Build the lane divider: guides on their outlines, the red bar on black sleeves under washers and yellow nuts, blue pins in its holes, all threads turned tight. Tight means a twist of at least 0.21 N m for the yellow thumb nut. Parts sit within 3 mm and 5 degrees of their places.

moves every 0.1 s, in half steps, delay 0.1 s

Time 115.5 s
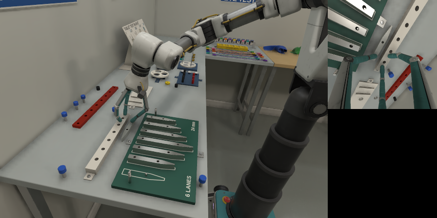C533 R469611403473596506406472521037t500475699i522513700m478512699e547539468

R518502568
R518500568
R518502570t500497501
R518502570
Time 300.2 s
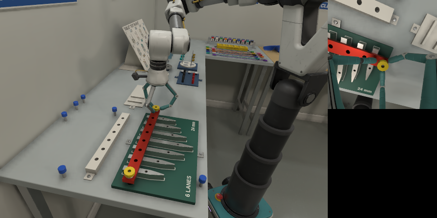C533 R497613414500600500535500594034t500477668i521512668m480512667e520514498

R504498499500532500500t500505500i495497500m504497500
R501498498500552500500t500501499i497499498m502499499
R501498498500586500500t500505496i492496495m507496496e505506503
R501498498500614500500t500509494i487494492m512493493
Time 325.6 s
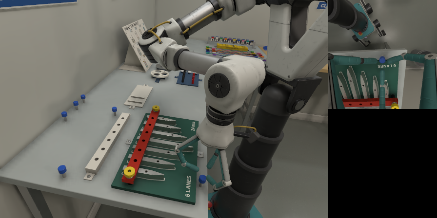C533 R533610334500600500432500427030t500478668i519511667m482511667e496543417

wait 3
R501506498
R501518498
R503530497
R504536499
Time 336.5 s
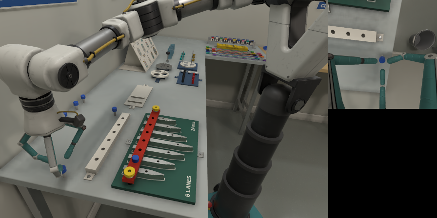C533 R435610338501600500444501417030t500479668i519510667m482511668e487522413

hold
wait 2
R504506499e501498496
R504516499
R502528500500500502500
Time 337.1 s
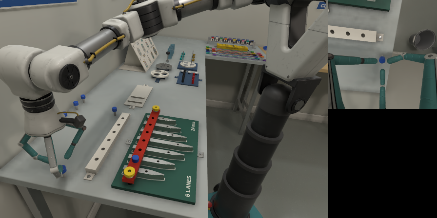C533 R435611338500600500444500417030t500479668i519510667m482511668e487522413

R504534499
R504530499
R502522500
R502512500
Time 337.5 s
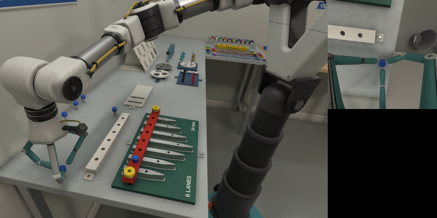C533 R435617338500600500444500417030t500479668i519510667m482511668e488524411

hold
hold
hold
Rt500503500i498499500m502498500
Rt500505500i496498500m504497500
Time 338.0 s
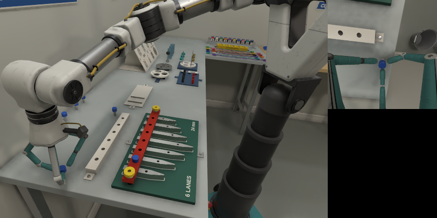C533 R435618338500600500444500417029t500479668i519510667m482511668e488525411

Rt500505500m504497500
Rt500505500i496498500m504497500
Rt500504500i496498500m504498500
Rt500501500i499500500m501499500
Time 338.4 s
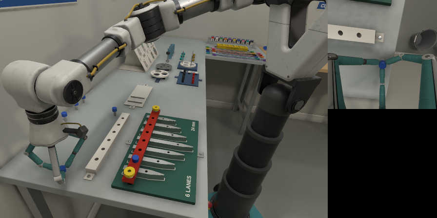C533 R435618338500600500444500417018t500485668i514508667m487507668e488525411

Rt500502498i497498498m504498497
Rt500505496i494496496m506496495
Rt500506496i493496496m507496496
hold
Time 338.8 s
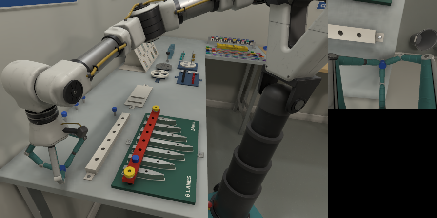C533 R435618338500600500444500417015t500487666i513507666m488507666e488525411

hold
R504478499t500504498
R511458502
R529430508
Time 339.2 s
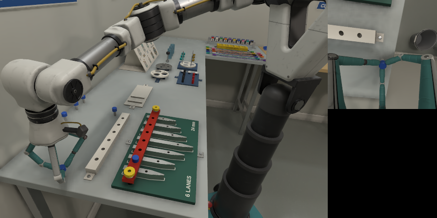C533 R435616338500600500444500417015t500487666i513507666m488507667e488525411

R556416518500498500500e481468568
R589426530500496500500e484476590
R617450542500494498500e492490598
R633476549500494498500e502506596
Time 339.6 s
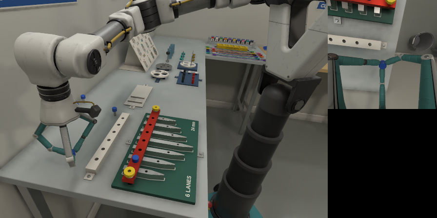C533 R446604341499600500446499416015t500487666i513507666m488507667e485520422

R639490548501494498500e508512588
R639496548501494498500e512516577
R636500546501494498500e514516569
R623506543
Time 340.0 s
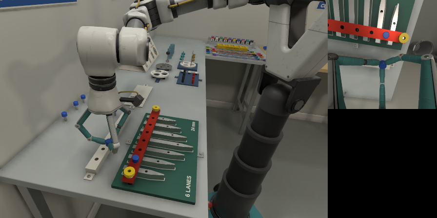C533 R469602350499600500449499414015t500487666i513507666m488507667e486522439

R603512535501496498500
R573518524
R544520512
R521516503
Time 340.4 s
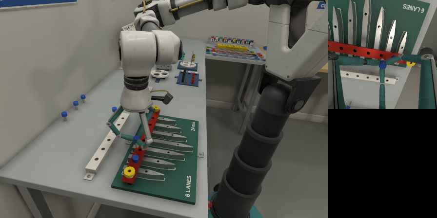C533 R486604357499600500451500413015t500487666i513507666m488507667e488525447

R510508500
hold
hold
hold
hold
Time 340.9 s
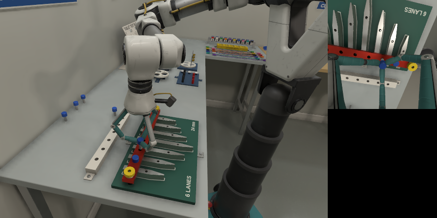C533 R487606357500600500451500413015t500487666i513507666m488507667e489527448

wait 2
R502498500498500500500t500503499m506497497
R500502500496500501500t500502500i495497497m505498498
R499506502493500504500
R499510502t500502499i496498497m504499498
R500512502i496498498
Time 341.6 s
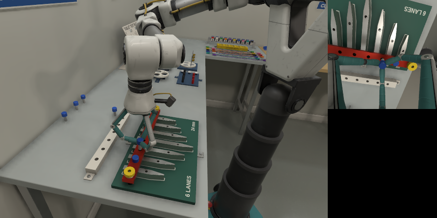C533 R487607357500600498451498413015t500486667i513507666m488507667e489527449

R502512500t500502499i497499498m503499498
R504512499
R504512499m503499499
R503510497
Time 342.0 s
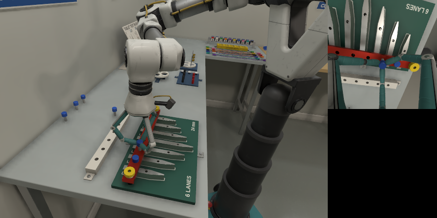C533 R487609357499600497451497413016t500486667i513508666m488507667e490528451

R501510498t500501500i497498499
R501512498
R502512500
R504512499
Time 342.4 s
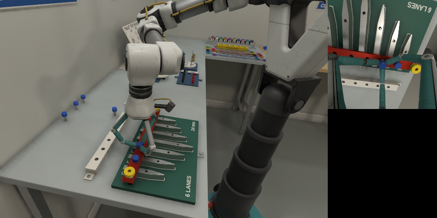C533 R487612357499600497451497413016t500486667i514507666m488507667e491530450

hold
hold
hold
hold
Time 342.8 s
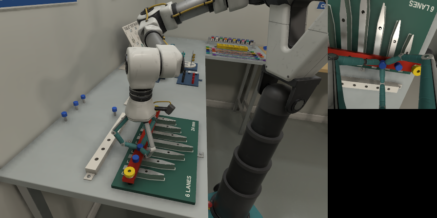C533 R487613357499600497451497413016t500486667i514507666m488507667e491530450

hold
Ri497499499m502499499
Rt500501500i499500500m501500500
Rt500499500i501500500m499500500
Rt500498500i501501500m499501500
Rt500498500i502501500m498501500
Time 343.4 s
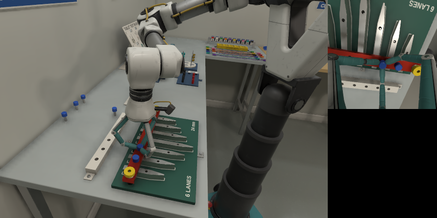C533 R487613357499600497451497413017t500485668i514508667m487507667e491530450

Rt500497500i502501500m498502500
Rt500495500i504502500m495503500
Ri503502500
hold
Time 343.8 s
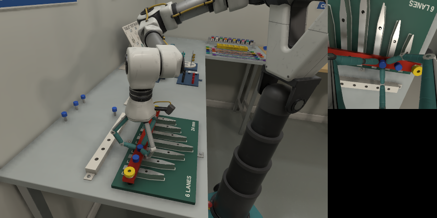C533 R487613357499600497451497413025t500481668i517509667m484509667e491530450

hold
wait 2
R502496500
R502486500
R502474500
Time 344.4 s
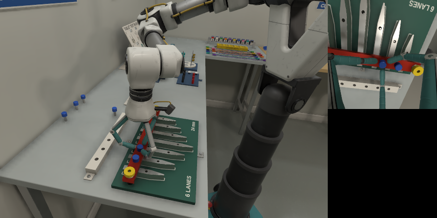C533 R487613357499600497451497413030t500479668i519510667m481511667e491530450

R501462498
R503460497
R501470498
R502484500
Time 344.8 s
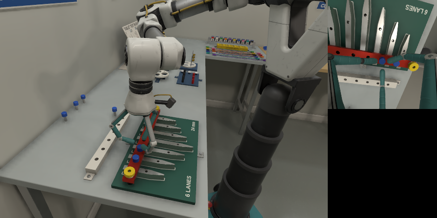C533 R487607357499600497451496413030t500479668i519510667m481511667e490528451

hold
hold
hold
R495490514
R483484533e502478536
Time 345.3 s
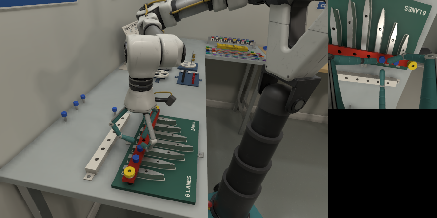C533 R487606357499600497451497413030t500479668i519510667m481511667e490528451

R465482568500502500500
R449486598502502500500
R436492622502504500500
R432494629502504500500
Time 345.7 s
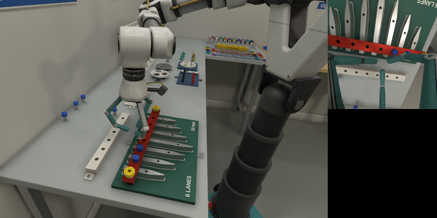C533 R480604370499600497450497413030t500479668i519510667m481511667e491523460

R430496631502506500500
R431498633504506499500e539460589
R431498633
R432500629504504499500
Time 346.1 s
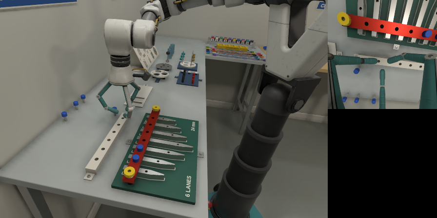C533 R467604394499600498447498415030t500479668i519510667m481511667e498518478

R439512615
R451522596502504500500
R468530565
R483530535
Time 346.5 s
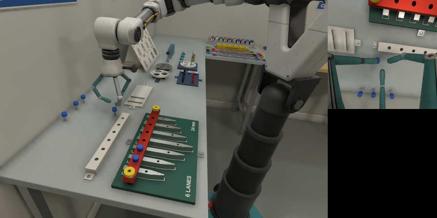C533 R456607413500600499445500416030t500479668i519510667m481511667e504513488

R495520514
hold
hold
hold
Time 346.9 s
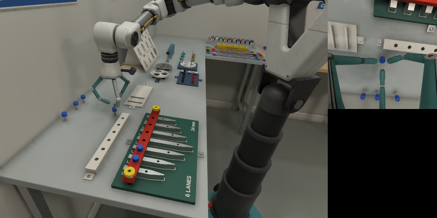C533 R454610417500600500445500416030t500479668i519510667m481511667e506514490

R501498498
hold
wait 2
R504506499
R504516499
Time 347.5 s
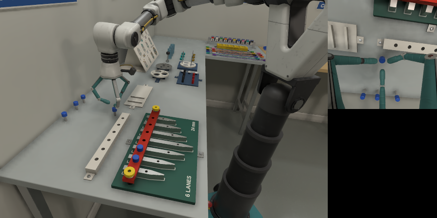C533 R454610417500600500445500416030t500479668i519510667m481511667e505514489

R504528499
R501534498
R501530498
R502522500
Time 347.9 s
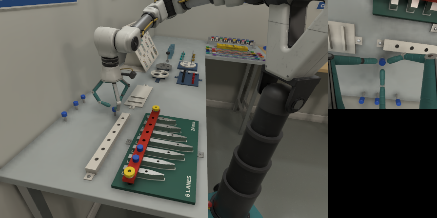C533 R454615417500600500445500416030t500479668i519510667m481511667e505516489

hold
hold
hold
Rt500503500i498499500m502499500
Rt500505500i496498500m504497500
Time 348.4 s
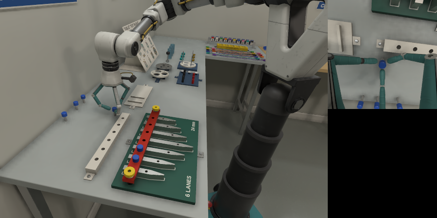C533 R454618417500600500445500416030t500479668i519510667m481511667e505518488

Rt500505500
Rt500505500i496498500m504497500
Rt500504500i496498500m504498500
Rt500501500i499500500m501500500
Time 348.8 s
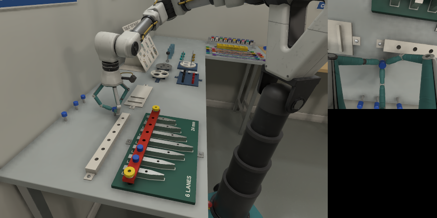C533 R454618417500600500445500416019t500485668i515508667m486508667e505518488

Rt500502498i497499498m503499498
Rt500505496i495497496m506497496
Rt500506496i493496496m507496495
hold
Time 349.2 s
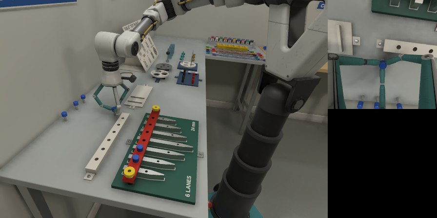C533 R454618417500600500445500416016t500487666i513508666m487507667e505518488

Rt500504498m506496497
hold
hold
R503478497
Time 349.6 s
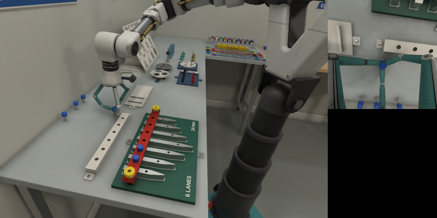C533 R454618417500600500445500416015t500487666i513507666m487507666e505518488

R508456490
R522426470e495472505
R539412448502498500500e486472495
R560426416502496500500e479486480
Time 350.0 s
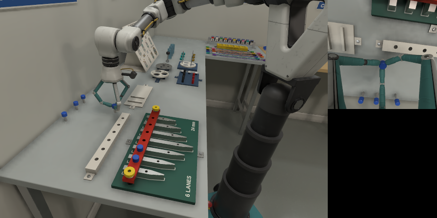C533 R456612415500600499445499416015t500487666i513507666m487507666e505515489

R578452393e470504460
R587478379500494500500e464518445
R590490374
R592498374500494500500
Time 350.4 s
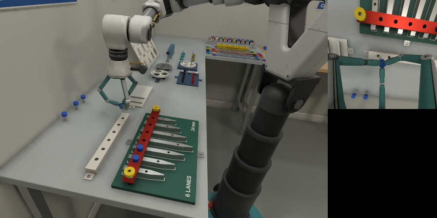C533 R467602398500600500447500415014t500488665i513507666m487506667e500515482

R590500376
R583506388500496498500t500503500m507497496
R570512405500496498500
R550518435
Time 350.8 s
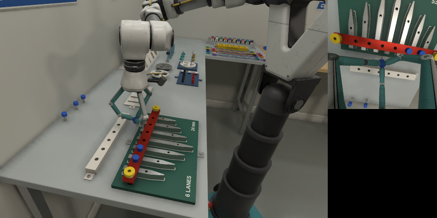C533 R483602377500600500450500414014t500488666i513507666m487507667e493521467

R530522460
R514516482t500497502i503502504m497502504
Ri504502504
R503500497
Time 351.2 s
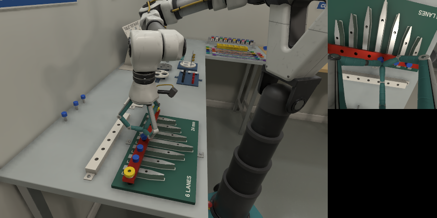C533 R489606368500600500451501413005t500490666i508505664m493504664e492526459

hold
Rt500499500i501501500m498501500
R502490500t500493500i506503500m494504500
R502476500t500488500i510506500m489506500
R502458500
